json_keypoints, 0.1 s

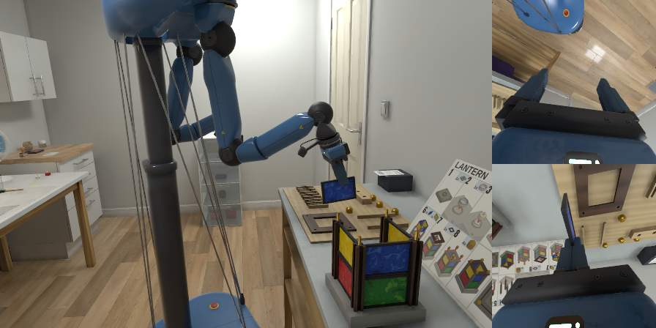R 385 -460 199, 32 -9 -94, 30 95 1, 5. L 271 244 148, 0 0 -100, 0 100 0, 94. Base. Camera -248 -1283 512, 34 91 -24, 93 -36 -5
{"right": {"points": [347.0, -448.7, 311.9, 381.5, -471.4, 198.5, 388.9, -447.6, 198.8]}, "left": {"points": [270.6, 244.3, 268.1, 271.0, 301.1, 148.0, 270.5, 187.1, 148.2]}, "base": [0.0, 0.0, 0.000]}

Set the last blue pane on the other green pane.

{"right": {"points": [328.9, -500.0, 315.8, 365.8, -521.8, 203.3, 371.7, -502.7, 203.3]}, "left": {"points": [270.7, 244.0, 268.1, 271.1, 300.9, 148.1, 270.6, 186.9, 148.2]}}
